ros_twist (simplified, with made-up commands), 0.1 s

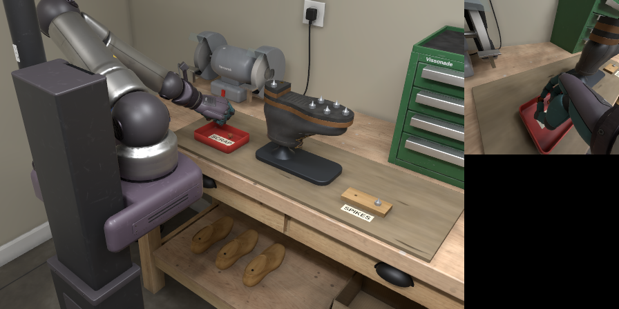R 529 203 68, 45 20 -87, 59 -79 13, 4, tips 18 33 106, 18 58 108, 7 45 63, -10 42 56, -22 42 51. Base. Camera -453 -669 727, 66 55 -51, 65 -76 1

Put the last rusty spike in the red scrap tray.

twist: {linear: {x: 0.003, y: 0.001, z: -0.006}, angular: {x: 0.00, y: 0.00, z: 0.00}}
gripper: {position: 0.000}
thumb: {thumb_x: 0.000, thumb_y: 0.000, thumb_z: 0.000}
index: {index_x: 0.000, index_y: 0.000, index_z: 0.000}
middle: {middle_x: 0.000, middle_y: 0.000, middle_z: 0.000}
ring: {ring_x: 0.000, ring_y: 0.000, ring_z: 0.000}
little: {little_x: 0.000, little_y: 0.000, little_z: 0.000}
cmd_vel: {linear: {x: 0.000, y: 0.000}, angular: {z: 0.00}}
